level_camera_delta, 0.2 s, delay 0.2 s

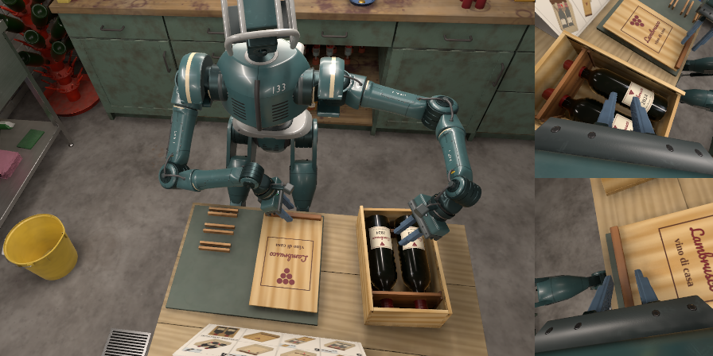R 9 1104 718, 50 86 -6, -13 0 -99, 38. L 311 993 558, -56 83 -10, -19 -1 98, 26. Base. Camera 1158, -4 79 61, 100 5 0

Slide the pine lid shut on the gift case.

R506510498500500500500 L500500500 B500500500
